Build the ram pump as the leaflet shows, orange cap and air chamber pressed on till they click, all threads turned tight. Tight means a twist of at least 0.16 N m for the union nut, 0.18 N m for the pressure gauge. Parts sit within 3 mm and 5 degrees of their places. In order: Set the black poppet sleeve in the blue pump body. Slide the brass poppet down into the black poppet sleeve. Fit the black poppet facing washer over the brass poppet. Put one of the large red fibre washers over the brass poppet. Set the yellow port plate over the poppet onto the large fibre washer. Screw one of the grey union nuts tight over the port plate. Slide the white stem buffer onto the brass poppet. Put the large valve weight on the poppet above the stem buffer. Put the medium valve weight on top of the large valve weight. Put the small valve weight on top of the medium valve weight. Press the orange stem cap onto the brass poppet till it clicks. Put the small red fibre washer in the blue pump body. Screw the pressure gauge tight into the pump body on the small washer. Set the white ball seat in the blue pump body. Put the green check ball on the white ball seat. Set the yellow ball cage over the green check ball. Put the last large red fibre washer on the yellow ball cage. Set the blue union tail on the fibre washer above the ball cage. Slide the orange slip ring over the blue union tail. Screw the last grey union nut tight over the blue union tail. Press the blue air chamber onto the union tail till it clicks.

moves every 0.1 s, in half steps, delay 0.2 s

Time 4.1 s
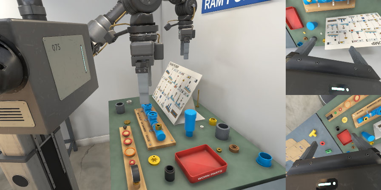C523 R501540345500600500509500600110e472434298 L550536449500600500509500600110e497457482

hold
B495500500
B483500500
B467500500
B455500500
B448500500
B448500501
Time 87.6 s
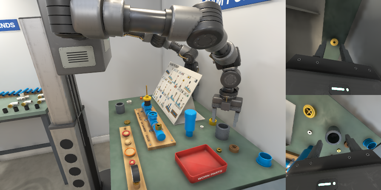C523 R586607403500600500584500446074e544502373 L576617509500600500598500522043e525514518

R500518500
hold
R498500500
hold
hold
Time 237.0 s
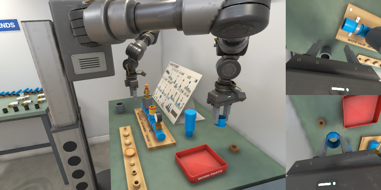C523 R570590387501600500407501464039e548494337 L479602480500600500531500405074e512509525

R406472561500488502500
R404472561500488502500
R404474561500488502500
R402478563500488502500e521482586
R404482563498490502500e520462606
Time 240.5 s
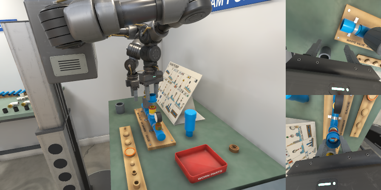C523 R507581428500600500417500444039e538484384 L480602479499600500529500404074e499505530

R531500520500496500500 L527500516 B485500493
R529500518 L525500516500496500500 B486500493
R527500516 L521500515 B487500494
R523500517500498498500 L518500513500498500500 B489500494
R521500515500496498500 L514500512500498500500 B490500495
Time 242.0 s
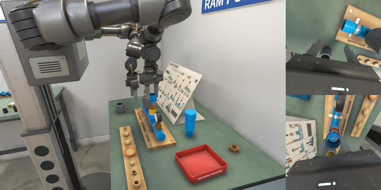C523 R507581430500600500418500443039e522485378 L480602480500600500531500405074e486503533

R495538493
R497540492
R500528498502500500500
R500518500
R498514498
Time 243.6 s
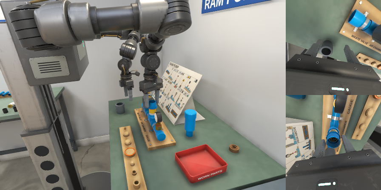C523 R507590429500600500418500442053e523492378 L469601479500600500546500411074e486506531

R486458474500504500500 L467520495502482502500
R474474447500508500500 L488512498
R460494423498512500500e504490447
R454512408500516500500e503504441 L500500500e502496500
R451524406500518500500 L500500500e503496504
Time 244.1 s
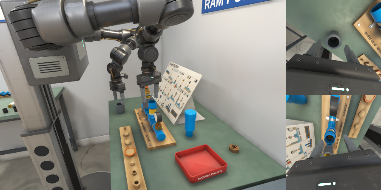C523 R504581423500600501417501445064e523485372 L456605477500600500565500424074e488513523

R450534409500520502500 Le500500500
R452540412498520502500
R455550416498520500500
R457556419500520500500
R460564423500518500500
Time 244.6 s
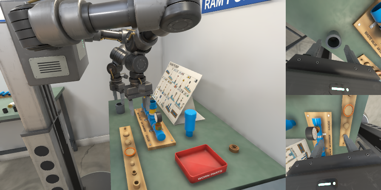C523 R491587400500600500409500459064e523491356 L456605477500600501565501424074e488513523

R463572431500518500500
R471580444500516500500
R480580461500514500500
R488564475
R495544491500504500500
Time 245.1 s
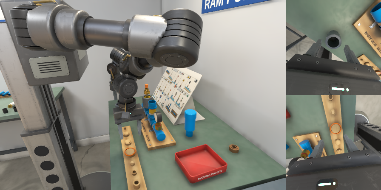C523 R481604382500600501403500474064e519511341 L456605477500600501565501424074e488513523

R498522498
hold
hold
hold
R500510502
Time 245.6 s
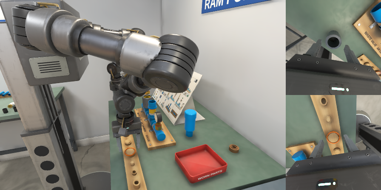C523 R480615379500600500402500478064e515520335 L456605477500600501565501424074e488513523

R501522504e497512509
R500526502
R502520502
R500512500
hold
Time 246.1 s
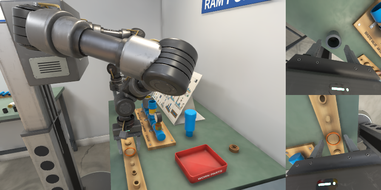C523 R480619379500600500402500479064e515522335 L456605477500600501565501424074e488513523

hold
R500498500498500500479
hold
hold
hold
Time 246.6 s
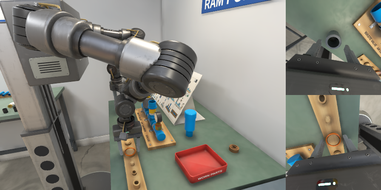C523 R480620379500600500402500478053e514523335 L456605477500600501565501424074e488513523

R500498500
R503484504500500500496
R506466511500498500500
R515446532500496500500
R526434553500492500500
R535426570500488500500
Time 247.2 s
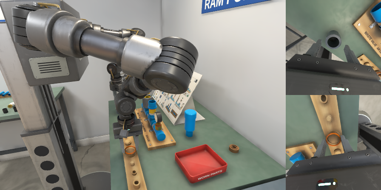C523 R480616380500600500402500478047e516521337 L456605477500600501565501424074e488513523

R538424577500486500500
R538426577500484500500
R540426579500484500500
R541428581500484500500e505424562
R541432583500484500500e502426556
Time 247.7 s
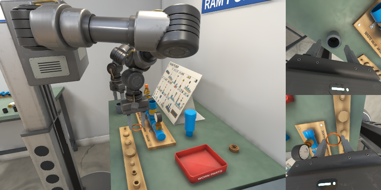C523 R489598397500600500405500468047e523503354 L456605478500600501565501424074e488513523

R543434584500484500500
R543438584500486500500
R541450581500488500500
R537464573502490500500
R526488553502492500500
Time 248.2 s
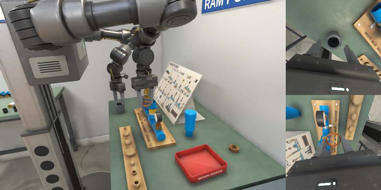C523 R500580418500600500411500455047e523485369 L456605477500600501565501424074e488513523

R517508530
R508512511
hold
hold
hold
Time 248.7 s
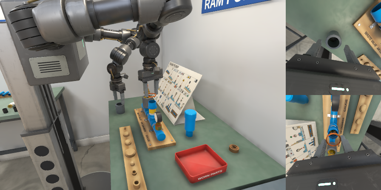C523 R506577430500600500413500450047e522483377 L456605478500600501565501424074e488513523

hold
R502518498
R503534495
R501534494
R499524496
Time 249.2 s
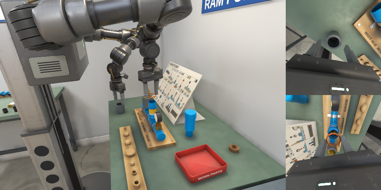C523 R506579430500600500413500450047e522484377 L456605477500600501565501424074e488513523

R500518500
R500516502
R500520500e499512506
R500526500e498514510
R500528500
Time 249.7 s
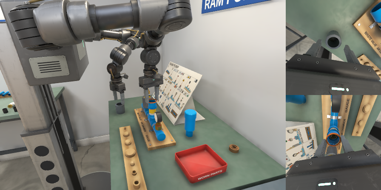C523 R507585429500600500413500450047e523490377 L456605477500600501565501424074e488513523

R500524500
R500514500
hold
R498500500
hold
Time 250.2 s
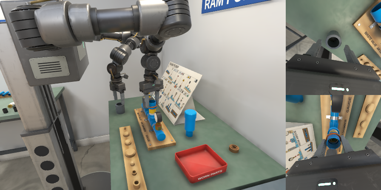C523 R507591429500600500413500450047e523494378 L456605477500600501565501424074e488513523

hold
hold
R500500500500500500514 L498512500
L498526500498500498500
L498538500
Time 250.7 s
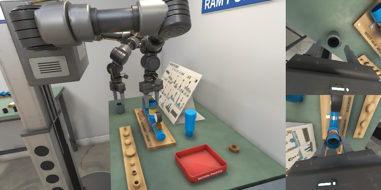C523 R507591429500600500413500450047e523494378 L456605477500600501565501424074e488513523

R500496500 L500542500
R500484500 L500536500
R502468498 L500524500500500500478
R503460495 L498512500
R511460492498500500511
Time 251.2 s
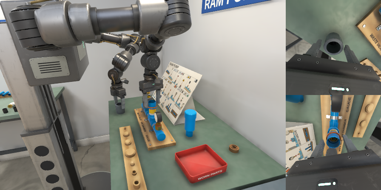C523 R507589429500600500413500450061e523493378 L456614477500600500565500424074e485522526

R532468481
R556476467
R574482452
R585486445 L502498498500500500494
R589490444e499482439 L501486494
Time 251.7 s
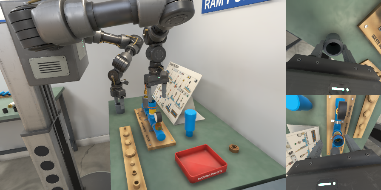C523 R515581424500600499413500450072e523486372 L455615478500600500565500424057e485523526

R587494446 L502470488500498500500
R587496446500502500500 L509454464500484500500e532452443
R589498444 L517444439500466500500
R590504442 L526438421502448500500
R588510442 L535434414500434502500e530414404
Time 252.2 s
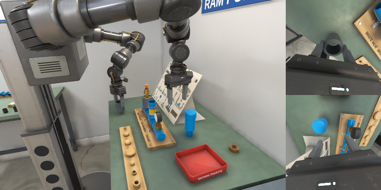C523 R537579410499600500413499451072e522483358 L457609473501600499571499429057e488518521

R579520449 L542434417500426500500e523400412
R569528459e502512500 L547436422500422500500e512410431
R546532473500500498500e503522504 L552438429500422500500e505430453
R523528488 L555440435498422500500e499440468
R508518497 L561440438498422500500
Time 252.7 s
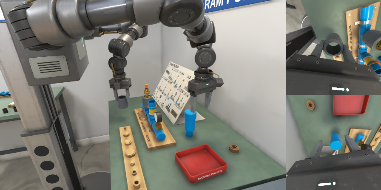C523 R557584396499600500413499451072e522486354 L467592452500600501598500483057e495497498

L566442441500422500500
L571444447500422498500
L577444450500422498500
L586446457500424500500
L591452462500426500500e492460473
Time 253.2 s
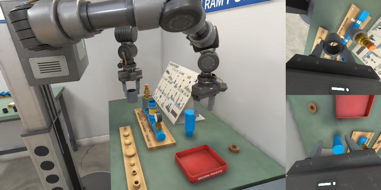C523 R559587395500600500413500451072e523489355 L483577436500600500586500550057e494484491

L594460469500434498500e491460467
L589472476500444498500e493476467
L567492488500466498500e497496480
L542508496
L518510499
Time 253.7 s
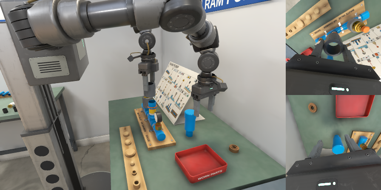C523 R559587395500600500413500451072e523489355 L506567428499600500545500590057e492476483

hold
hold
L498500500
hold
L496504503
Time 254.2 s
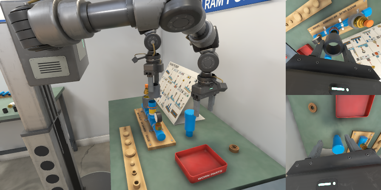C523 R559587395500600500413500451072e523489355 L510569427500600500543499590057e492477481

L491510505
L485518506
L483524507
L487526506
L494520503
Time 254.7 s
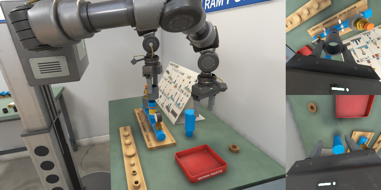C523 R559587395500600500413500451072e523489355 L508571428500600500543499590057e493478482

L500520500
L500530500
L498536500
L500532500
L500530500
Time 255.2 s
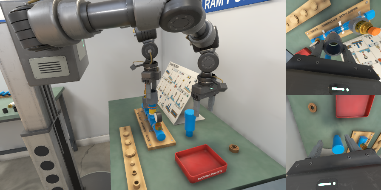C523 R559587395500600500413500451072e523489355 L507578429500600501543499590057e494483483

L500530500
L498534500
L498536500
L500534500e501522496
L500528500e501514496
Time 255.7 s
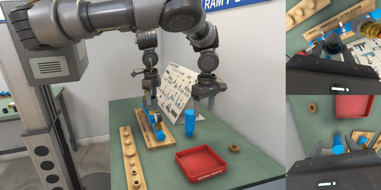C523 R559587395500600500413500451072e523489355 L507587429500600501543499590057e494490482

L500522500
L500520500
L500516500498524500500
L500506500498568500500
L498502502500604500500
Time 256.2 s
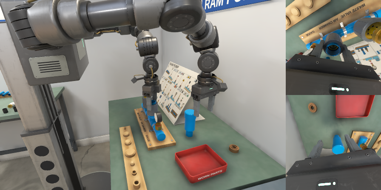C523 R559587395500600500413500451072e523489355 L507594429500600500544500590057e494494480

L498502502500616500500e499482494
L498502502500616500500e500498500
L498502502500616500500
L498502502500618500500e500504502
L498502502500618500500e500504502
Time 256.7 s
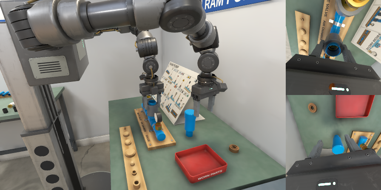C523 R559587395500600500413500451072e523489355 L507594428500600500598500520057e494492479

L498502502500618500500e500502502
L498502502500618500500e500502502
L499502504500618500500
L499502504500616500500e500500502
L499502504500616500500e501512506
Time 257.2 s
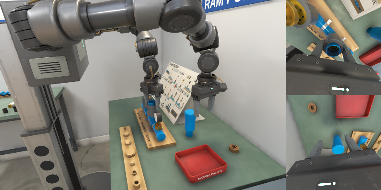C523 R559587395500600500413500451072e523489355 L507594428500600500565500424057e494492479

L499502504500618500500
L499502504500618500500e500502502
L499502504500618500500e501502504
L499502504500616500500e501506504
L499502504500618500500e500504502
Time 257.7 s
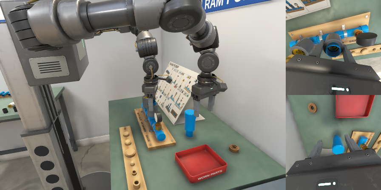C523 R559587395500600500413500451072e523489355 L507594429500600500468500405057e494491479

L499502504500618500500e500498500
L499502504500616500500e500502502
L499502504500618500500e500502502
L500502502500616500500e500502498
L500502502500618500500e500502498
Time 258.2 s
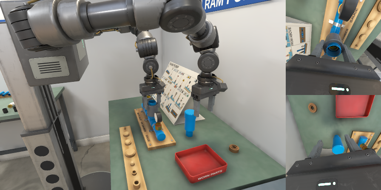C523 R559587395500600500413500451072e523489355 L507594429500600500402500480057e494491479

L498502502500618500500e500506502
L498502502500618500500e500504502
L498502502500618500500
L498502502500594500500
L498502502500548500500
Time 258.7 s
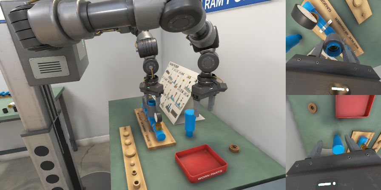C523 R559587395500600500413500451072e523489355 L507594429500600500434500575057e494492479

hold
hold
L500500502
hold
hold
hold
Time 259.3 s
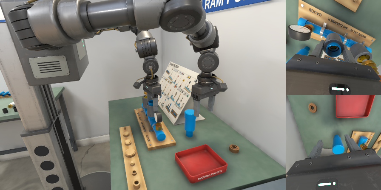C523 R559587395500600500413500451072e523489355 L507594429500600500461500592057e494489477

L500500500500500500500
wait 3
L500500500500492500510
L498502502500454500500
L498502502500414500500
L498502502500390500500
L500500500500386500500
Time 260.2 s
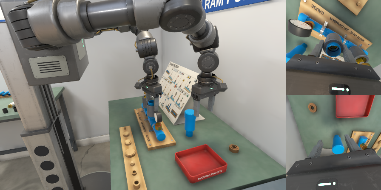C523 R559587395500600500413500451072e523489355 L507595429500600500442500582066e494490478

L500500500500388500500
L498500500500386500500
L498500500500386500500
L500500500500386500500
L500500500500386500500e500514502
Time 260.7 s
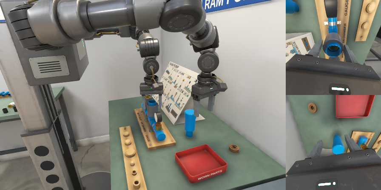C523 R559587395500600500413500451072e523489355 L507595429500600500400500495067e494499482

L500500500502386500500
L500500500502386500500e499498496
L498502500500386500500e502500498
L500500500500386500500e500490500
L498500500500386500500
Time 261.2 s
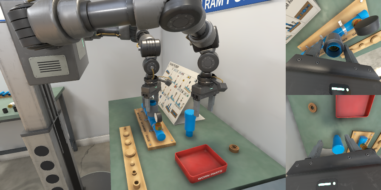C523 R559587395500600500413500451072e523489355 L507595429500600500452500412067e494503483

L500498500500388500500e500496500
L500500500500386500500
L500498500502386500500e500500498
L498500500500386500500e502500498
L500500500500388500500e501492496
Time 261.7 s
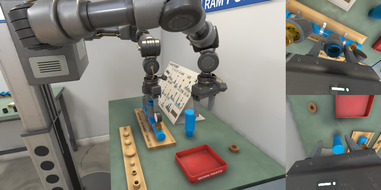C523 R559587395500600500413500451072e523489355 L507595429500600500549500413067e494503483

L500500500500386500500e500498498
L500500500500386500500e500502500
L498500500500388500500e500502500
L500500502500386500500e502500498
L500498500500400500486e501496496
